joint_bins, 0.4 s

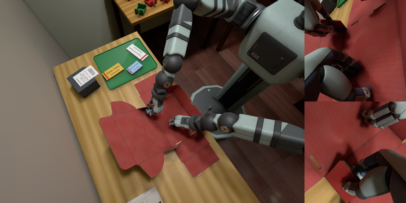R joints 117 21 47 86 40 -7 -115, 602 -158 62, 40 -48 -78, 18 87 -45, 6, tips 13 27 104, 17 47 105, 3 46 105, -10 46 102. L joints 104 18 58 94 27 4 -66, 525 -17 14, 2 0 -100, -59 80 -1, 37, tips 13 -16 104, 18 -65 105, 4 -66 105, -11 -69 102. Torso joints 680. Base. Camera 731 77 759, -20 -33 -92, -82 57 -3

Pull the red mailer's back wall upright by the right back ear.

128 124 127 126 130 128 129 0 130 150 119 127 117 123 128 123 125 128 125 128 128 128 128 128 128 128 128 134 128 129 128 128 128 128 128 128 128 128 128 128 128 128 128 128
